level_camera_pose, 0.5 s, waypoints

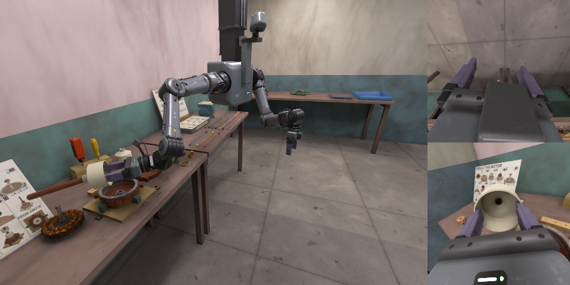R -410 375 639, -95 9 -31, -31 0 95, 71. L 449 500 1074, 0 100 0, -59 0 -81, 94. Base. Camera 1374, -1 38 93, 100 3 0
R397594410405509469469500595071 L612625518500600500441500419094 B500500500

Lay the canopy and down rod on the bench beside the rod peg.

R401593427403508479479500598094
